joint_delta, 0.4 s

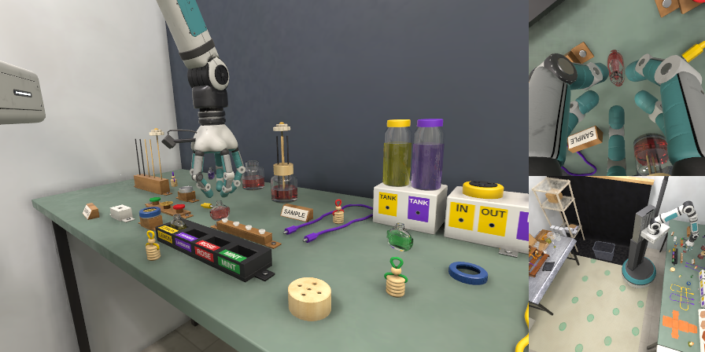R joints -38 43 109 1 28 2, 450 310 76, 0 0 -100, 81 59 0, 39, tips 0 -27 147, 26 -9 147, 16 23 147, -17 23 146, -27 -9 147. Torso joints 764. Base. Camera 349 -372 249, 30 93 -21, 95 -31 -5

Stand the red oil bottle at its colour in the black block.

R500534489501476499485t500507498i490504496m493492497r506492497l510503497 B500500500
